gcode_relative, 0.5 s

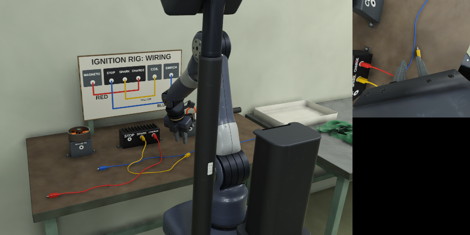R 473 -52 82, 19 -28 -94, -84 -54 -1, 28. Base. Camera -664 527 688, 84 -41 -37, -43 -90 2

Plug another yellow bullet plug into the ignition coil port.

G91 G1 X-13.3 Y-16.8 Z-18.5 A0.3 B-0.1 C-5.8 S27.9
